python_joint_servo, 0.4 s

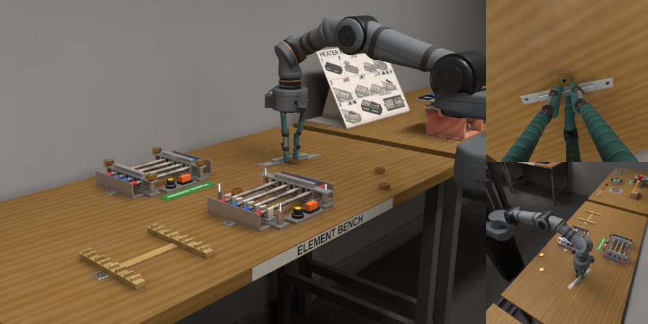R joints -4 9 68 45 -22 80 -39, 721 -33 18, -1 0 -100, -20 98 1, 20. Torso joints 739. Base. Camera -287 1232 487, 66 -70 -29, -73 -68 -1
arm.servo_j([-0.065, 0.152, 1.187, 0.784, -0.391, 1.391, -0.686])
arm.gripper.move(0.020)
torso.move(0.739)
base.move(0.000, 0.000, 0.000)

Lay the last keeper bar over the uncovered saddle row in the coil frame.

arm.servo_j([-0.050, 0.117, 1.064, 0.765, -0.459, 1.568, -0.707])
arm.gripper.move(0.000)
